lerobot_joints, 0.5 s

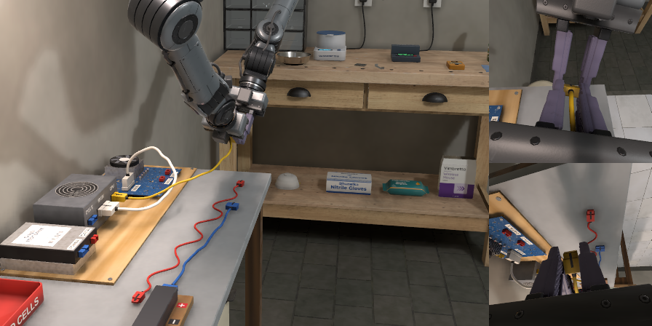R joints 26 55 -95 104 -7 -13 14, 241 -138 104, 16 57 -81, -99 5 -16, 25. L joints 37 22 -111 86 3 -4 -155, 241 -113 114, 4 -82 -57, -99 5 -15, 20. Torso joints 703. Base. Camera -165 1339 562, 24 -92 -33, -97 -25 0
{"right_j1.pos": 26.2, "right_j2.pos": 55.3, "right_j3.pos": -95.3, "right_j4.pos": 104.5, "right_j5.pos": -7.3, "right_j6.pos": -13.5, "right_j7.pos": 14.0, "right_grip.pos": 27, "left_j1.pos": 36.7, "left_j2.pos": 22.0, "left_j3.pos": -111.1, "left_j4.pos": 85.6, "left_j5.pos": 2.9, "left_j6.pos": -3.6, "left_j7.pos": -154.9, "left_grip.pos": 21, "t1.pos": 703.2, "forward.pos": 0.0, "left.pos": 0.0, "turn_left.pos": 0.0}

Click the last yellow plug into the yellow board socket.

{"right_j1.pos": 26.4, "right_j2.pos": 57.6, "right_j3.pos": -95.2, "right_j4.pos": 106.8, "right_j5.pos": -7.7, "right_j6.pos": -13.5, "right_j7.pos": 14.1, "right_grip.pos": 35, "left_j1.pos": 36.8, "left_j2.pos": 22.2, "left_j3.pos": -111.1, "left_j4.pos": 85.9, "left_j5.pos": 2.9, "left_j6.pos": -3.7, "left_j7.pos": -154.9, "left_grip.pos": 0, "t1.pos": 703.3, "forward.pos": 0.0, "left.pos": 0.0, "turn_left.pos": 0.0}
